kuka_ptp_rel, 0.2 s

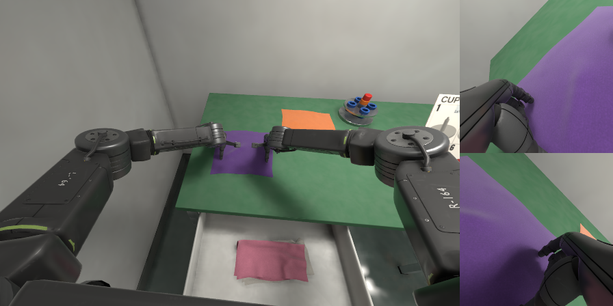R joints 82 22 -117 73 -132 43 -100, 636 -103 861, 0 1 -100, 100 2 0, 58, tips 12 -9 104, 13 87 104, 5 37 62, -8 34 56, -18 33 50. L joints 73 22 -100 73 40 -54 74, 632 83 860, 1 1 -100, -100 -2 -1, 59, tips 12 9 103, 12 -89 104, 5 -36 63, -8 -33 56, -18 -33 50. Torso joints 775. Base. Head 5 50. Camera 129 7 1440, 64 6 -77, 9 -100 0

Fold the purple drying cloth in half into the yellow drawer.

R: PTP_REL {A1 -0.10, A2 -0.18, A3 0.00, A4 -0.43, A5 0.25, A6 -0.16, A7 -0.28}
R: GRIP(39.7)
R: SET_thumb({thumb_x -0.1, thumb_y -3.2, thumb_z -0.2})
R: SET_index({index_x 0.0, index_y -8.6, index_z 0.1})
L: PTP_REL {A1 -0.05, A2 -0.17, A3 0.01, A4 -0.43, A5 0.18, A6 0.19, A7 -0.23}
L: GRIP(33.9)
L: SET_thumb({thumb_x -0.1, thumb_y 5.1, thumb_z 0.0})
L: SET_index({index_x 0.1, index_y 8.1, index_z 0.0})
